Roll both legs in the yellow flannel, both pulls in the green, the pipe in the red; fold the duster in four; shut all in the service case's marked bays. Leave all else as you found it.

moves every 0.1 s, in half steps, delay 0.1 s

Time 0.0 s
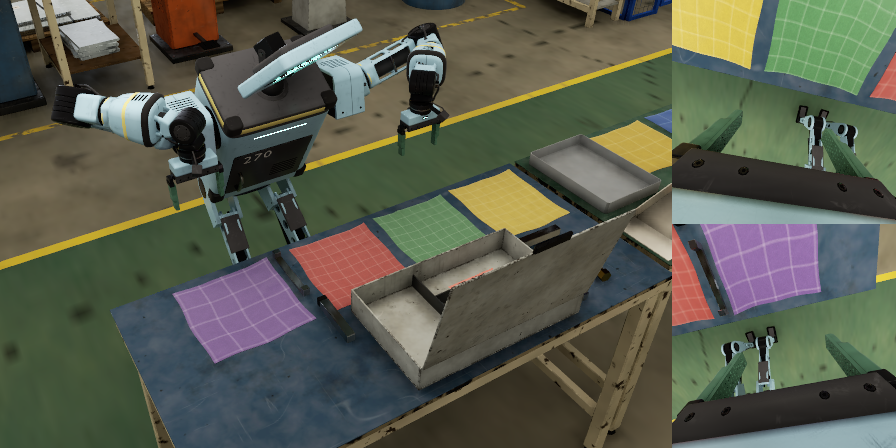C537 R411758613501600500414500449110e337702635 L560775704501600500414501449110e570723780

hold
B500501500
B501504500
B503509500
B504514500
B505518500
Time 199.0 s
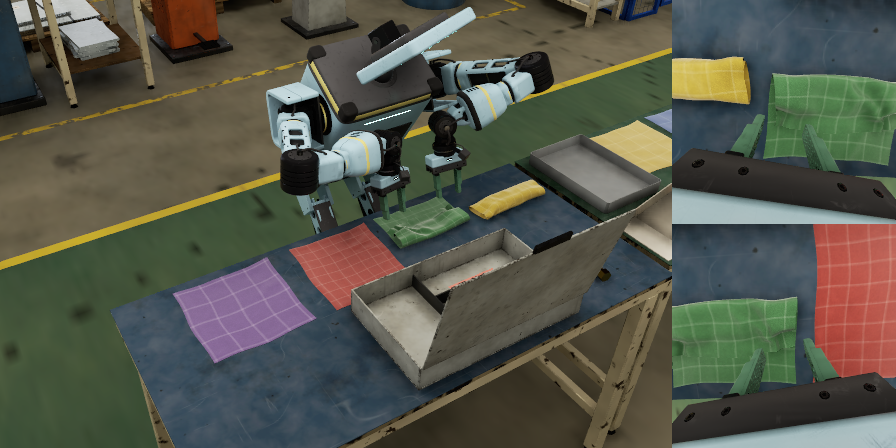C537 R541800652514597478426496433054e476737614 L583800678513597477406505465054e642720717

R507490490503468512500e499486502 L503490488514532498500e499492502
R507490490503466512506e499486502 L503492488512532497505e496492498
R507492490504468511500e499492502 L503492488510532498500e498498499
R508494492503468508505 L503494488510532498505
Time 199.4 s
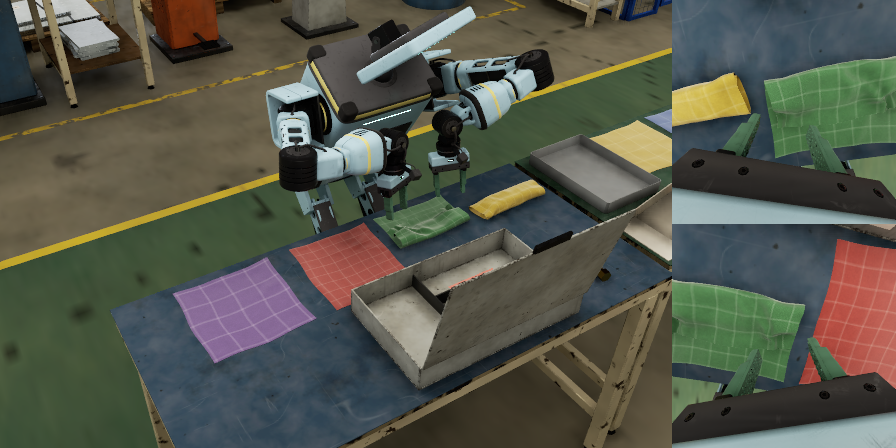C537 R542797650509598484447491415065e475734614 L583797675509598485401508492065e642719718

R509496491502468505500 L501496487507532499500
R509498491502470505505 L501498487504530500505
R510500491503472503500 L500498485504528500500
R512502492502472501506 L501500483504528502506
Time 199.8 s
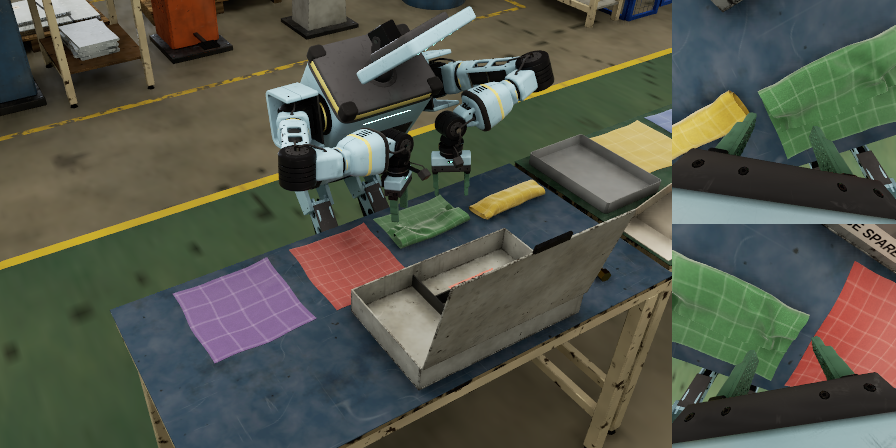C537 R544796648507599488469491405075e475735614 L584796672507599488402509516075e642720717

R515502491502472501500 L499504482502530501500
R517504492502470501506 L497506481502530501506e500504496
R518506493502468501500 L496506479503532503500e495508491
R519506491502466501506 L497506477503534503506e499510493
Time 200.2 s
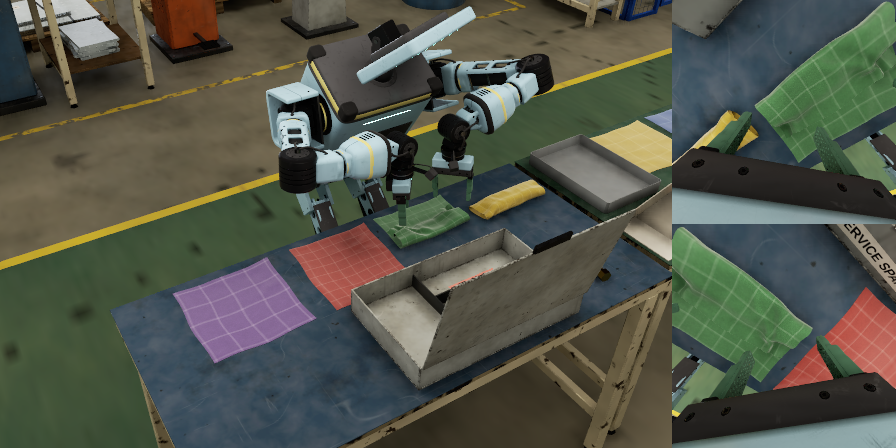C537 R547797647508599492488493401087e475736614 L584797669504599488407508535087e643721716

R521506492504466502500 L495506478503534503500
R521508492504468502505 L495508476501532503505
R521510492504468502500 L495510476502532501500
R523508493504468500505 L495508478504532502505
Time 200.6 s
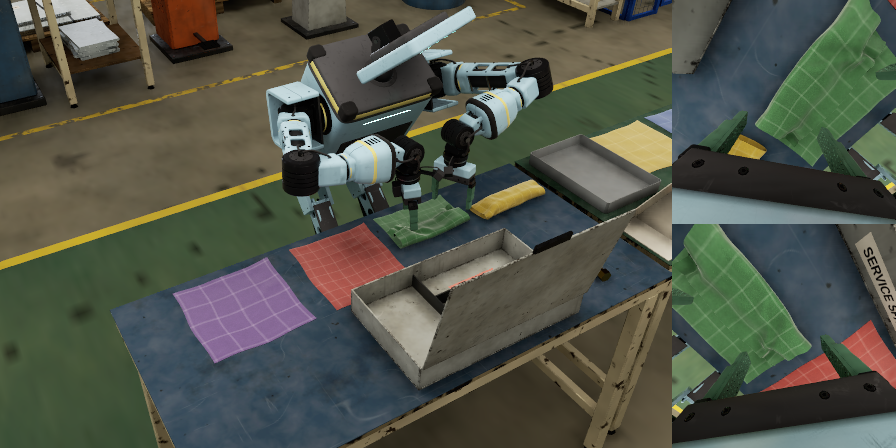C537 R551798645509600496513495401098e477738614 L583798664499599490418505557098e642724714

R522508495503470499500e511502500 L495506478503530503500
R520508494502472501504 L496508479503528503504
R518506495502474501500 L497508481501526503500
R515506496504478502500 L497508483502522501500
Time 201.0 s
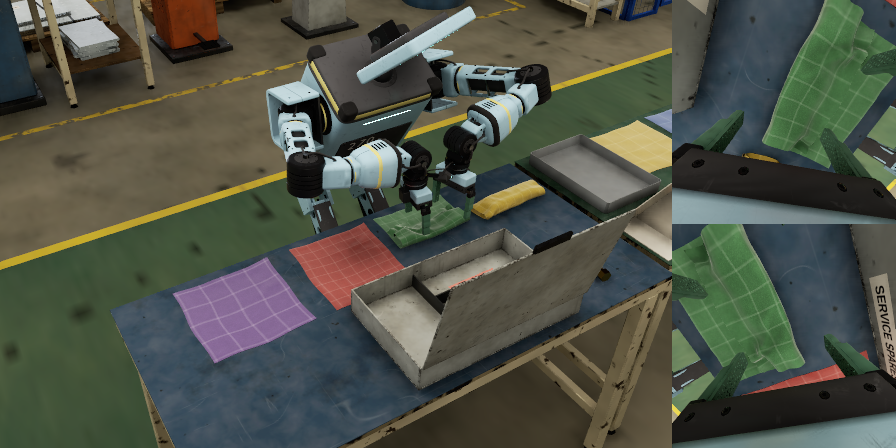C537 R557800643508600501538498408107e481740614 L582800658495600493436502577107e641729711

R513506495502482501500 L496506485502518501500
R512504497502486501503 L497504488501516503503
R510504498502490501500 L497502492501512503500
R504502500500492500500 L498502495500506500500
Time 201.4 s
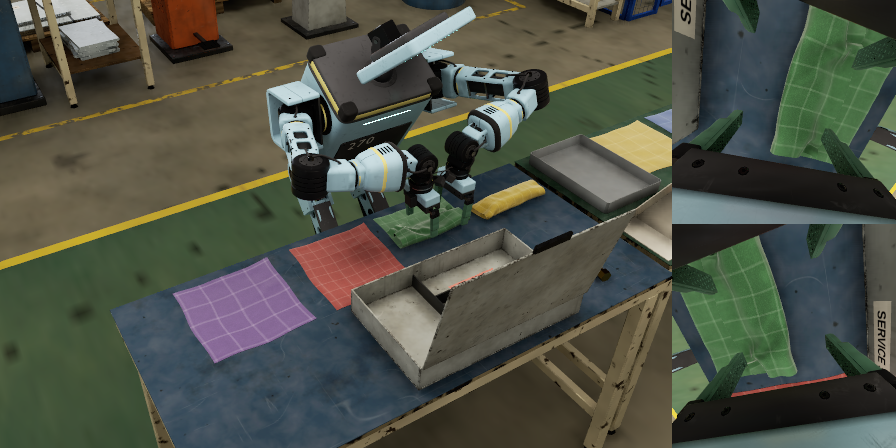C537 R559801642507600504549500413110e483741614 L581801656493600495446500584110e640730709

hold
R500500500
hold
hold
R496502500 L504502506501500498500
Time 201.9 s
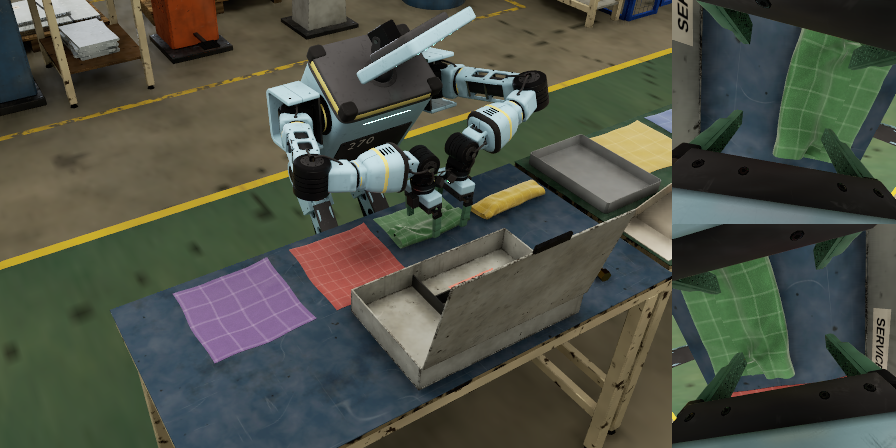C537 R560802642507600504552500415110e483742614 L581802655493600495448500585110e640731709

R487504499499500502500 L507504514e500490504
R480508500498500505500 L511506520502500495500e505490509
R473510501495500507500 L512510527505500493500e504496506
R471512502495500507500 L513512530505500493500
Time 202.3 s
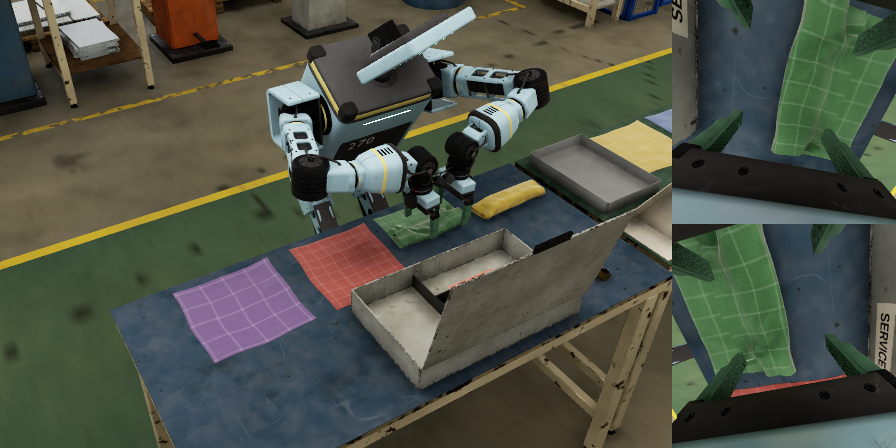C537 R557803642505600503552500415110e482742614 L583803658495600497448500586110e640729710

R471514500497500507500 L513514530502500495500
R476516500498500505500 L511516525502500495500
R484516502498500504500 L508516517503500497500
R490516502 L504516511
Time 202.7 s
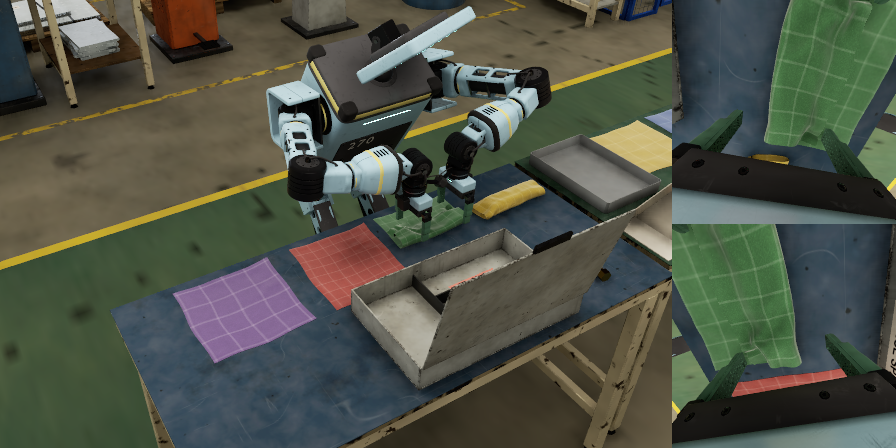C537 R552805642501600500552500415110e480742614 L585806664499600499448500585110e642730712

R496518500 L502518505
R498522499 L501522503
R497524501 L499524502
R497524501 L499522502
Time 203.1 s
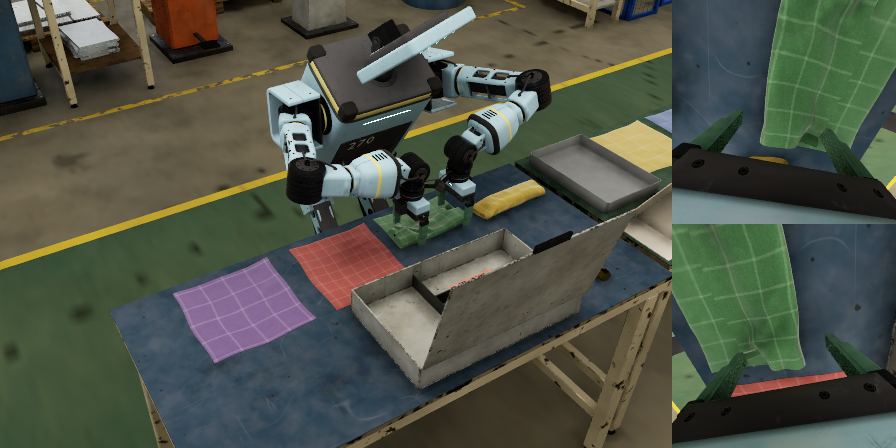C537 R550810643500600500552500415110e479744614 L586810665499600500448500586110e642732712

R500520500 L499520502
R500514500 L499516502
R500510500 L500510500
R500506500 L500506500
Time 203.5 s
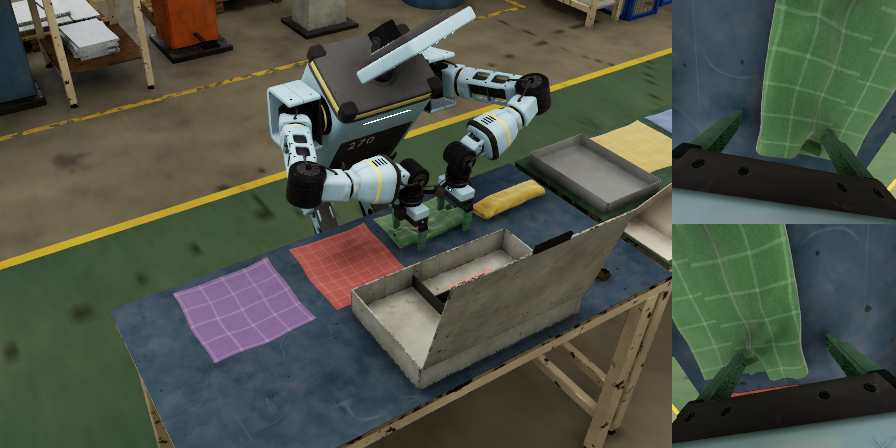C537 R550814643500600500552500415110e480747614 L585814666499600500448500586110e642735711

hold
hold
hold
R501500498500500500497 L502500496
R502500495500500500494 L505498493501500498496
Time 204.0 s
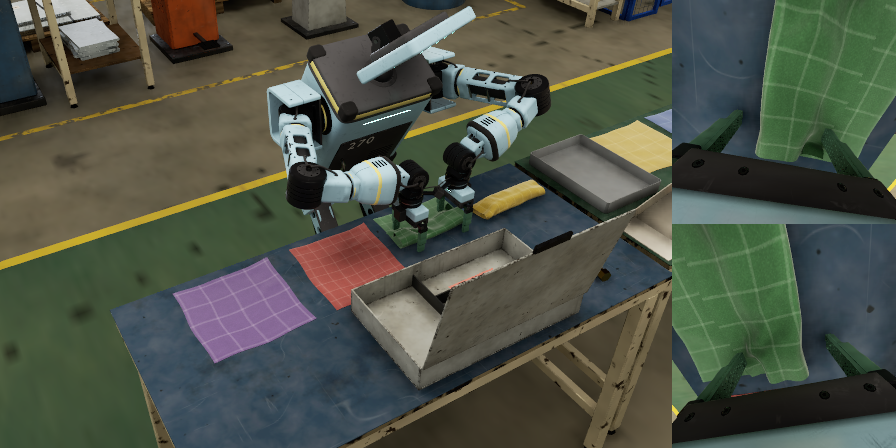C537 R550815643500600500552500415110e480747614 L585815666499600500448500586110e642735711

R505500493 L505500493
R504500495500500500497e506492501 L503500493
R502500495 L503500493e499498497
R503500493500500500495 L506498492499500502492e496494498
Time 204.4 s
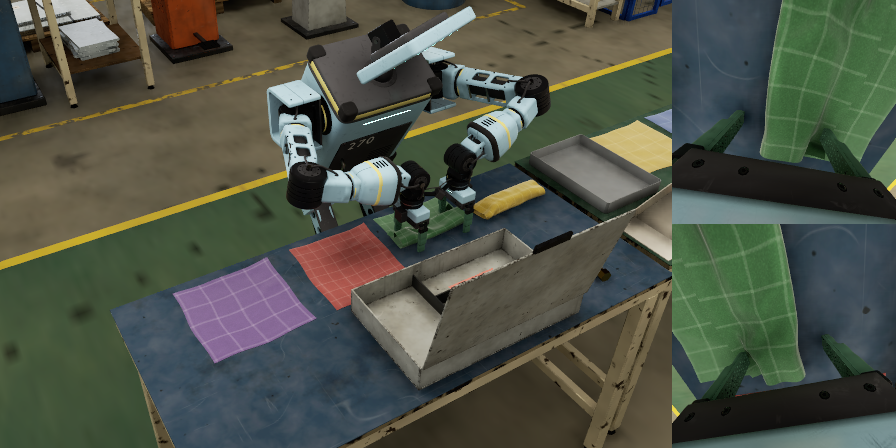C537 R551815642500600500552500415101e480747614 L586815664500600500448500586106e642735710

L506498492
R503502497500500500495 L504502495500500500494
R503500497 L502502496
R502498496500500500494 L502500496500500500495
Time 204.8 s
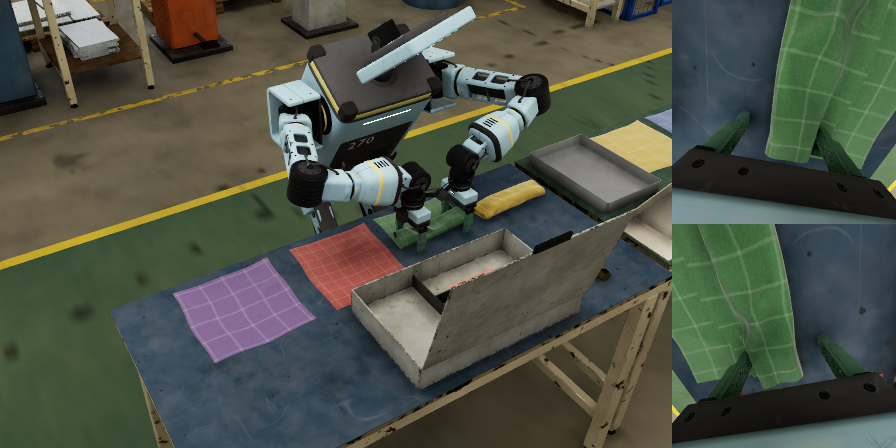C537 R551815640500600500552500415091e480746614 L587815663500600500448500586092e642735710

R502500496 L502500495
R502500495500500500495 L504500495500500500494
L503500497
R502500496500500500495 L502500496498500499494
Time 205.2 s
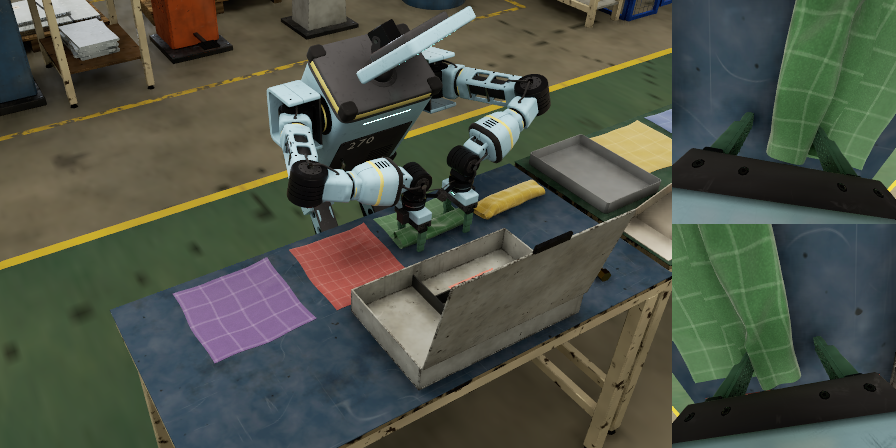C537 R552815640500600500552500415080e480746614 L588815662499600500448499586081e642735710

R504500495 L502500495
R504500495500500500494 L502500495500500500495
R502500496 L502500496
R502500496500500500495 L502500496500500500494
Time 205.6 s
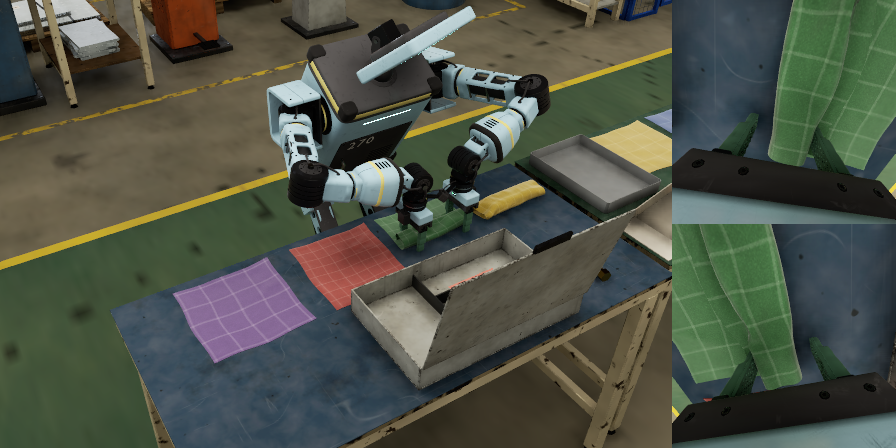C537 R552815639500600500552500415069e481746614 L589815661500600500448500586070e642735710

R502500496 L502500495
R502500496 L504500495
hold
hold
